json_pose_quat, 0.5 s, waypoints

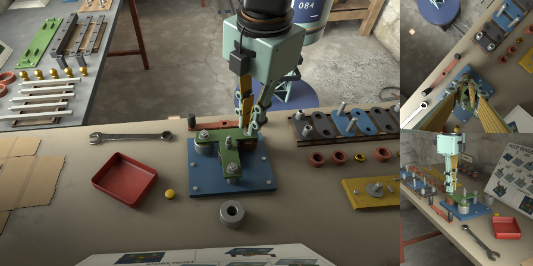R 759 -349 101, 0 0 -100, 83 56 0, 18. Camera 1179 -469 562, -65 0 -76, 6 100 -5
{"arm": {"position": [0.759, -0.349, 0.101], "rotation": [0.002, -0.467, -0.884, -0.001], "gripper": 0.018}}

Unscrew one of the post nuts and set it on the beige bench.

{"arm": {"position": [0.760, -0.350, 0.105], "rotation": [0.002, -0.445, -0.896, -0.001], "gripper": 0.000}}
